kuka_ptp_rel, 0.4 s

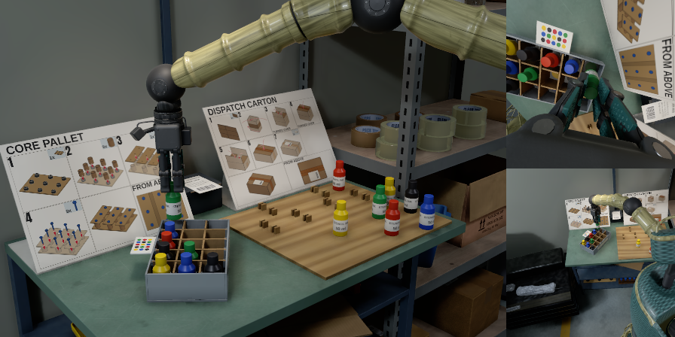R joints 112 -3 6 48 -5 -65 -14, 1007 -141 171, -1 0 -100, 36 -93 0, 20. Torso joints 731. Base. Camera 368 1043 670, 33 -88 -33, -94 -35 0

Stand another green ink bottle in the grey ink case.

PTP_REL {A1 -0.66, A2 -0.18, A3 -0.01, A4 -1.21, A5 0.01, A6 -0.59, A7 0.06}
GRIP(14.5)
